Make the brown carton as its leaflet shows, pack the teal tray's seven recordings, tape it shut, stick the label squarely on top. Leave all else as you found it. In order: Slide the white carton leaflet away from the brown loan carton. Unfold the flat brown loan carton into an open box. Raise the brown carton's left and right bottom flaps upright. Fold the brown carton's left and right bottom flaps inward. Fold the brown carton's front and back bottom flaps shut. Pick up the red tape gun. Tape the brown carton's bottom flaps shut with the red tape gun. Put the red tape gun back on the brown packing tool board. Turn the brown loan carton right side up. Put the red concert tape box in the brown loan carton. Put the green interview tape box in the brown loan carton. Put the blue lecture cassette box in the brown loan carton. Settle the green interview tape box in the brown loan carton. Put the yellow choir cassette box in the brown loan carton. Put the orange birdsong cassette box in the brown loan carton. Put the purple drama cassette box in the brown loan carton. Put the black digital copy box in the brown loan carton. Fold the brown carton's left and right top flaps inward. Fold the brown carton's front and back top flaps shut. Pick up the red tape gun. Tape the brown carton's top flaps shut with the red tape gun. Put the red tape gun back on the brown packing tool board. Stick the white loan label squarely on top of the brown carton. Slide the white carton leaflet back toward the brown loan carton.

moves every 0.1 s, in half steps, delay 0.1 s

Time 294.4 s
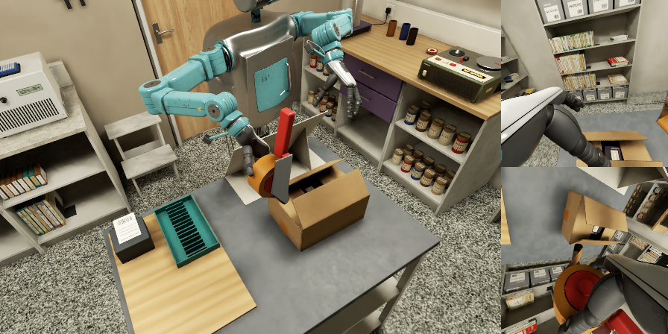C544 R501651396527529408566564539096t516489623i522609621m504608626e416629470 L555638450468586461422499562096t516512623i521396625m504394626e576612551

hold
Re499478504
hold
Re499480504
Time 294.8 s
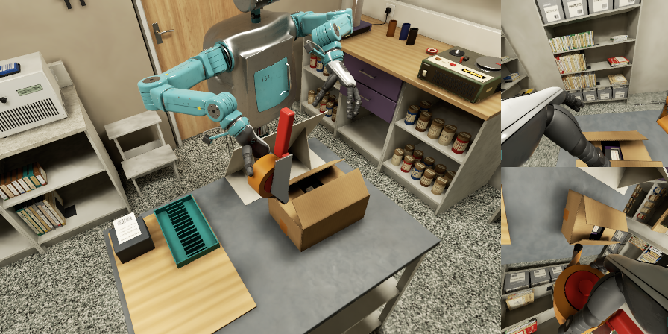C544 R501651396527529408566564540096t516489623i522609621m504608626e416626471 L555638450468586461422499562096t516512623i521396625m504394626e576612551

hold
hold
hold
hold
